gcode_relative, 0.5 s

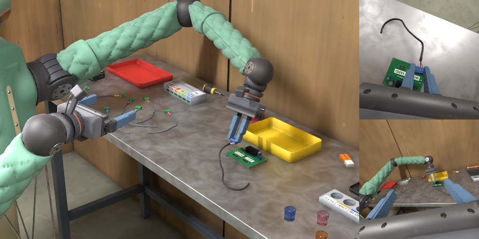R 715 13 321, -19 98 -7, 98 18 -10, 110. L 699 477 74, 1 -49 -87, -100 -2 0, 19. Camera 1746 -749 888, -66 62 -43, 69 72 -1

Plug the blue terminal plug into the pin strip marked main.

T1 G91 G1 X0.0 Y-0.1 Z0.0
T2 G91 G1 X1.4 Y1.6 Z-26.5 A-0.3 B0.0 C-6.9 S0.3
